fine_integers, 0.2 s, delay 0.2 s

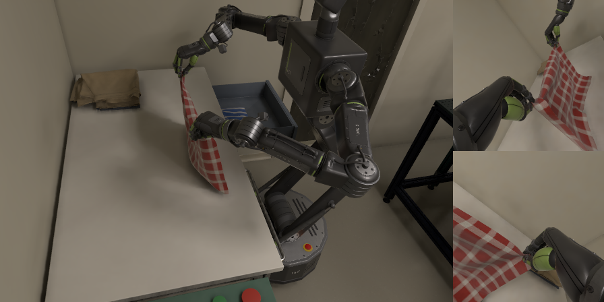R 481 -193 1070, 30 1 -95, 95 1 30, 0, tips 14 44 124, 19 54 126, 4 52 125, -13 47 122, -28 49 109. L 480 185 1067, 25 -38 -89, -48 75 -45, 0, tips 15 -48 121, 23 -57 125, 4 -51 123, -13 -51 122, -28 -53 109. Base. Camera 676 1008 1759, -24 -71 -66, -96 26 6
48084,-19286,107032,20406,20723,3231,0,1446,4352,12417,1923,5392,12641,385,5152,12526,-1281,4694,12194,-2804,4875,10937,48003,18527,106672,-8190,28161,-6663,0,1488,-4779,12144,2254,-5740,12523,382,-5099,12309,-1279,-5130,12160,-2767,-5320,10931,0,0,0

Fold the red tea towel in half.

52281,-19194,103968,20183,20497,3637,10,1808,6528,11400,1942,3738,11962,456,4472,12218,-1281,4689,12194,-2794,4961,10938,52193,18615,103599,-8706,27795,-6789,0,1781,-6108,11485,2060,-4541,12070,405,-4918,12217,-1279,-5124,12161,-2767,-5315,10932,8,-1,0
